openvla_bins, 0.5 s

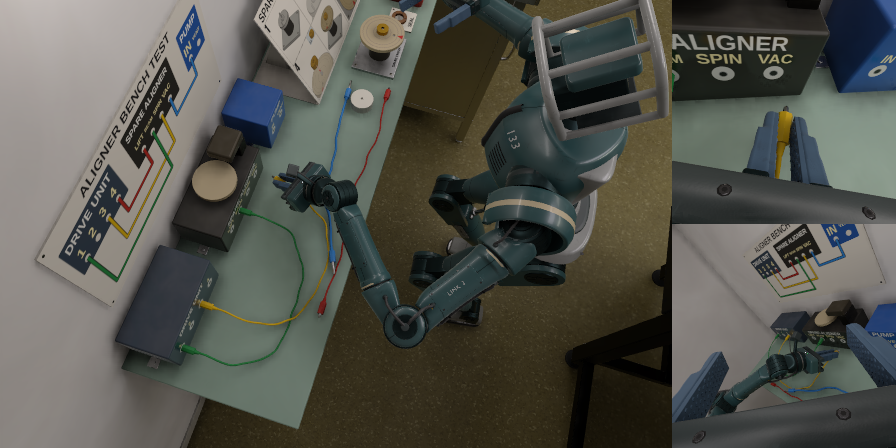R 169 -408 1059, -83 55 -10, -47 -60 65, 110. L -131 -103 1298, -67 -21 72, 58 -75 32, 13. Base. Camera 1229, 2 -37 -93

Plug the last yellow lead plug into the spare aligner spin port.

128 128 128 128 128 128 255 102 154 116 130 108 77 0 128 128 128
